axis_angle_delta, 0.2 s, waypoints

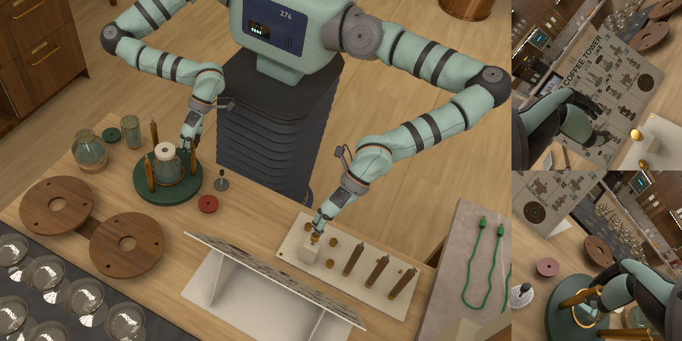R 358 -71 150, 0 0 -100, 100 -4 0, 10, tips 13 27 104, 17 50 105, 3 49 105. L 421 357 230, 0 0 -100, -98 21 0, 30, tips 10 -18 104, 17 -61 106, 3 -61 105. Base. Camera 1005 438 1115, -56 -26 -79, -51 85 8

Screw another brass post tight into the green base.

right position: 0.0 0.0 0.1; rotation: -0.02 0.03 1.00 2.3; gripper: 0.0; thumb: 0.0 0.4 -0.1; index: 0.0 -0.4 -0.1; middle: 0.0 -0.2 -0.1
left position: 0.0 0.0 0.0; rotation: 0.25 0.96 -0.07 0.3; gripper: 3.0; thumb: 0.0 0.0 0.0; middle: 0.1 0.0 0.1
base: 0.0 0.1 0.1
